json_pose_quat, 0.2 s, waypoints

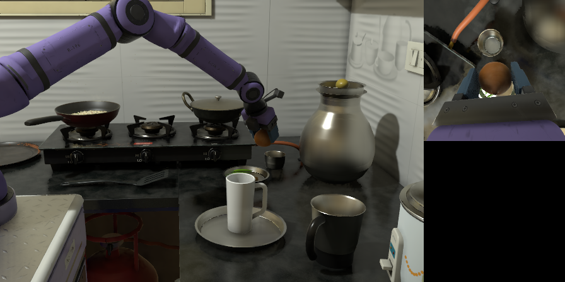R 721 -790 135, 34 -35 -87, -72 -69 -1, 60. Camera -677 -515 541, 95 -7 -29, -7 -100 0
{"arm": {"position": [0.721, -0.790, 0.135], "rotation": [0.095, 0.890, -0.381, 0.232], "gripper": 0.060}}

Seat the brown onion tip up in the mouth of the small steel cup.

{"arm": {"position": [0.753, -0.817, 0.138], "rotation": [0.094, 0.893, -0.373, 0.234], "gripper": 0.045}}
